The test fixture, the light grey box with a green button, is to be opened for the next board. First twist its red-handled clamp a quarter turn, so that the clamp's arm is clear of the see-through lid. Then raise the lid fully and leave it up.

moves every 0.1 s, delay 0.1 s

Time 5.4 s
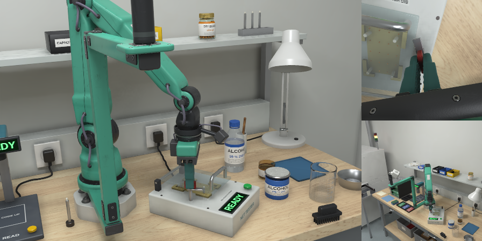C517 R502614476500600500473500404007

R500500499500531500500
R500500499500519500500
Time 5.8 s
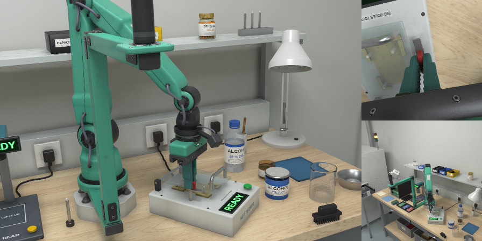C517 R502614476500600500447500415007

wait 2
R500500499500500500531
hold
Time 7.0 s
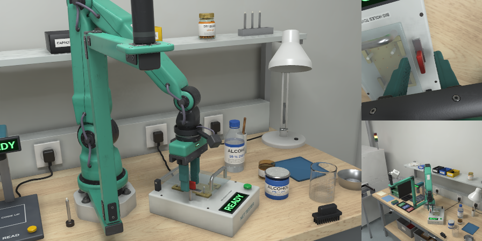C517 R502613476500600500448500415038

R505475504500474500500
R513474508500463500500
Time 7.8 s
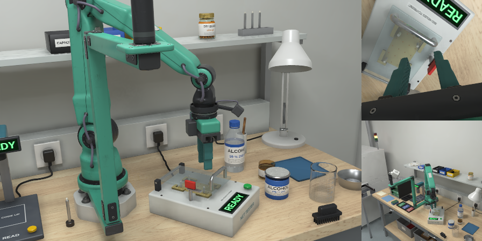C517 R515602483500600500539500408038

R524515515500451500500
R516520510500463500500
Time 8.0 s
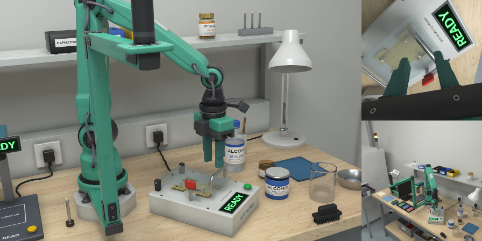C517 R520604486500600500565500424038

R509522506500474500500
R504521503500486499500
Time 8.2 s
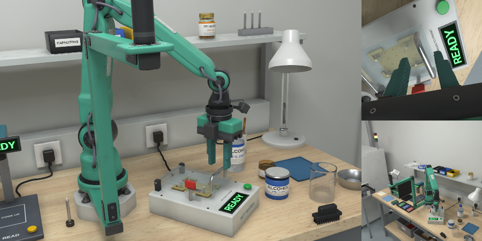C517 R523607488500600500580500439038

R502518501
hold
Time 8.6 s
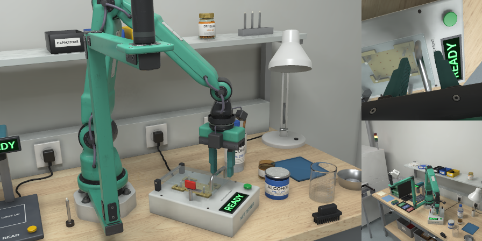C517 R524612488500600500585500447038

hold
hold
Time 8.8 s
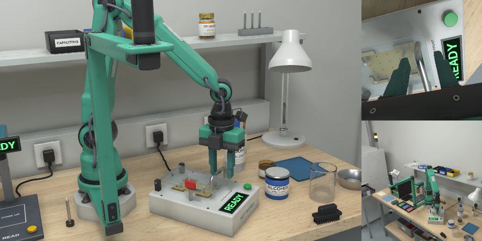C517 R524613488500600500585500447038

R500500500500500500462
hold
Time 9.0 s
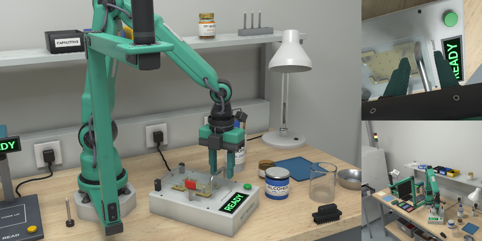C517 R524613488500600500584500446037

hold
hold
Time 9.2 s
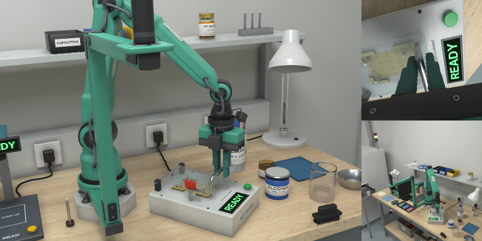C517 R524613488500600500585500447010

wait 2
R500499500
R499494501
R497487502
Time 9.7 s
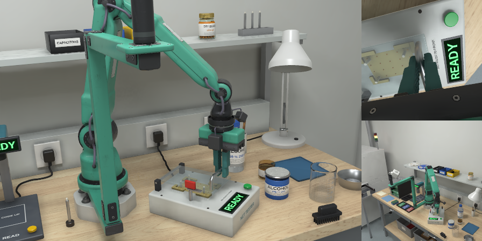C517 R524613488500600500585500447010

R494477504
R489469507500500501500
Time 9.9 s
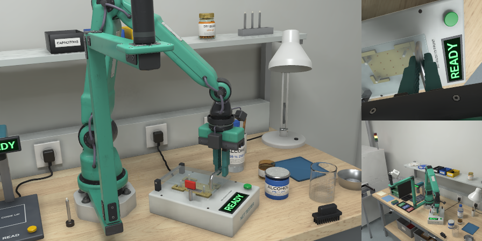C517 R523611488501600500585499447010

R484462510
R478458514
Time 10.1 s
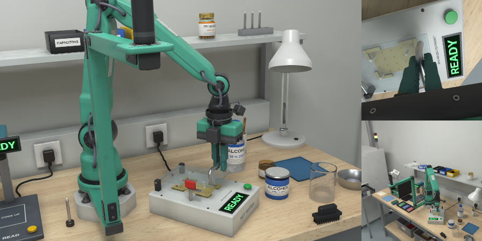C517 R522605489501600500584499446010

R472459517
R467461520
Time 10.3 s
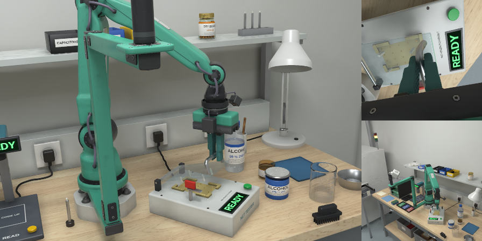C517 R518598492501600500584499446010

R463466522
R460471524
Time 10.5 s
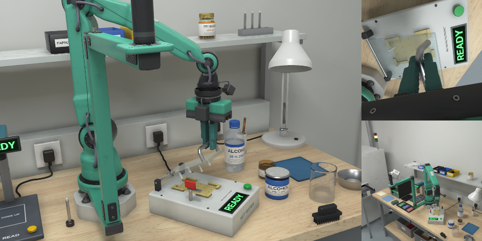C517 R513592495501600500584499446010

R457477525
R455482526
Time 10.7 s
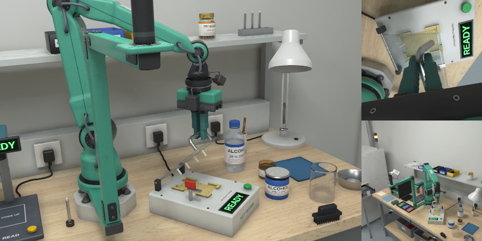C517 R507587499501600500584499446010

R453489527
R452494528
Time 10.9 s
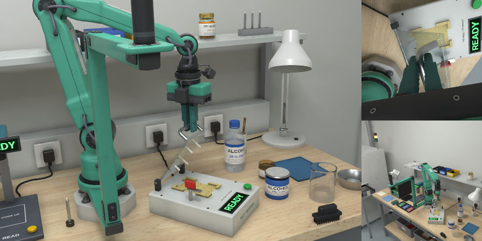C517 R500583503501600500584499446010

R452500528
R453505527
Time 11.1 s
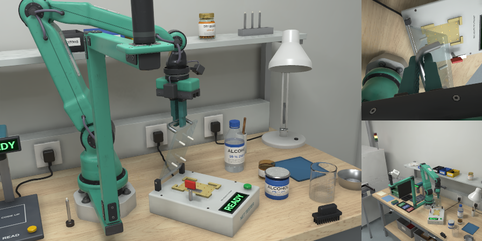C517 R493582508501600500584499446010

R459509524
R465511521
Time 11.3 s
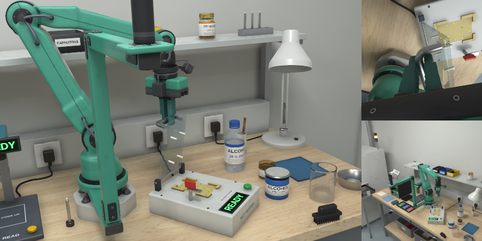C517 R485583512501600500584499446010

R473511516
R481509511
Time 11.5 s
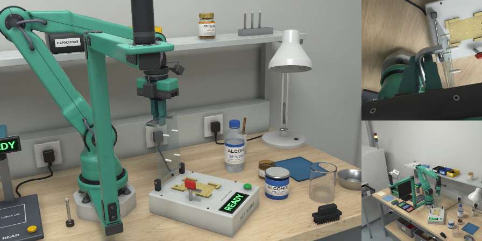C517 R481584515501600500584499446010

R489506506
hold
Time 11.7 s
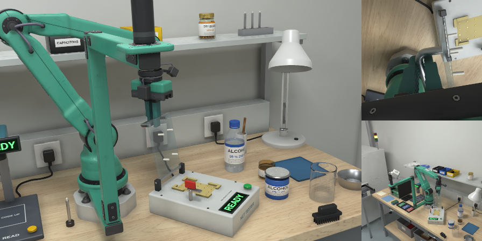C517 R477586518501600500584500446010

hold
hold
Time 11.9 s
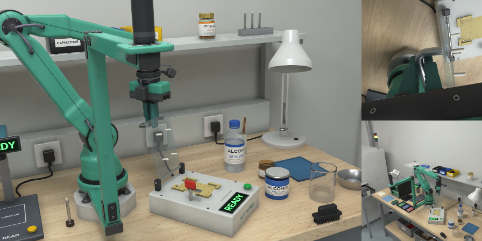C517 R476587518500600500584500446010

hold
R499500500500499500512
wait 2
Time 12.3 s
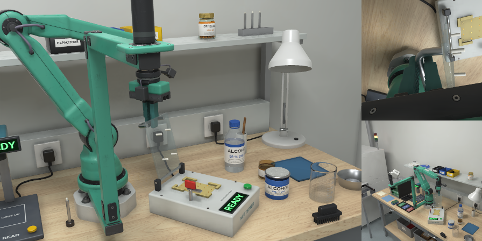C517 R476587518501600500584500446010

R500500500
hold
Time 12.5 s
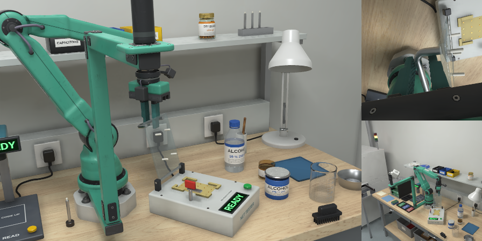C517 R476587518500600500584500446022

hold
R500496501
R499489501
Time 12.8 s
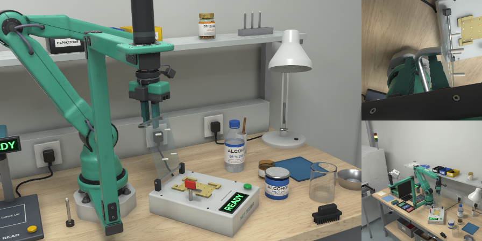C517 R476587518500600500585500447022

R499477501
R499464501
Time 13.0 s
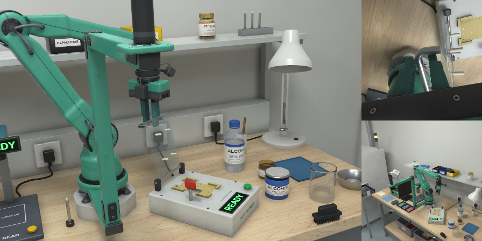C517 R476584518500600500585500447022

R500455501
R500451500
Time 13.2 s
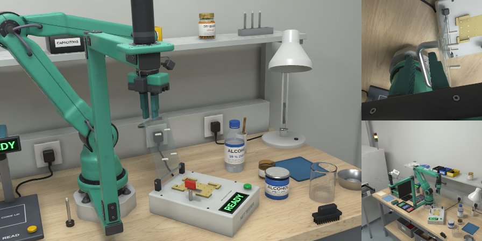C517 R476577519501600500585500447022

R500454500500500501540
R499461500500500501540
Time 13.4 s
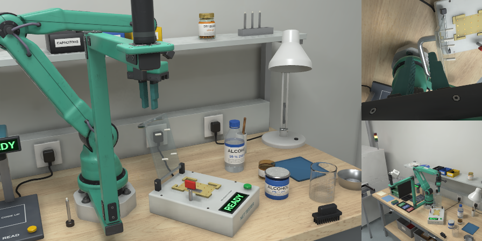C517 R476569519501600500585500447022

R500471500500500501540
R500480500500500500540
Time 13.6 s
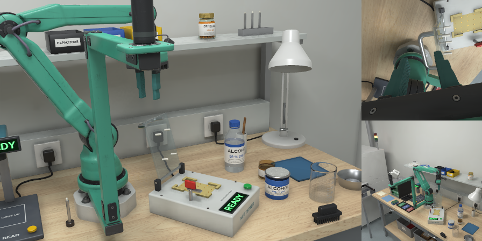C517 R476563519500600500585500447060

R500488500500500500540
R500494500500500500532
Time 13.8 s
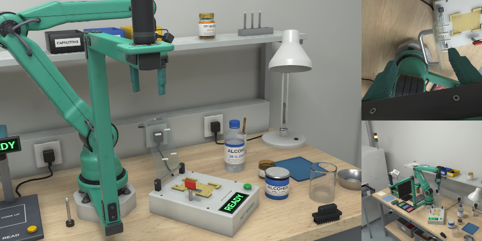C517 R476561519500600500585500447099

hold
hold
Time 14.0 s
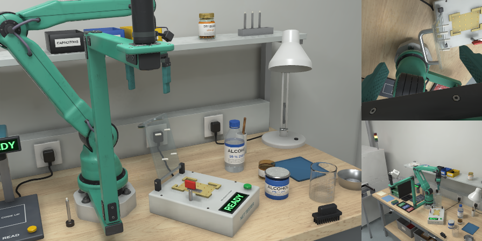C517 R476560519500600500585500447110

hold
hold
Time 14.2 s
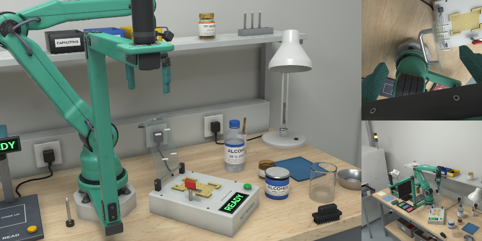C517 R476560519500600500585500447110

hold
hold
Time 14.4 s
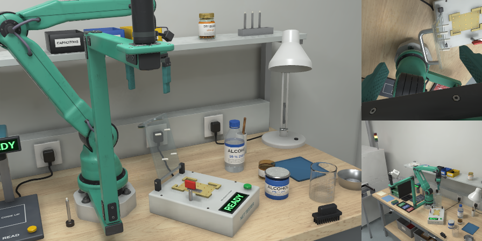C517 R476560519500600500585500447110

hold
hold
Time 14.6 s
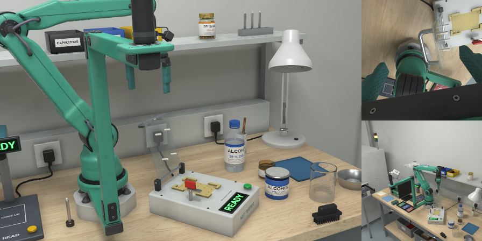C517 R476560519500600500585500447110

hold
hold
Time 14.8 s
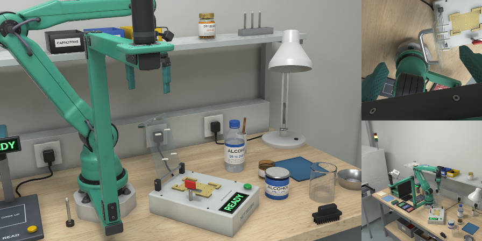C517 R476560519500600500585500447110

done
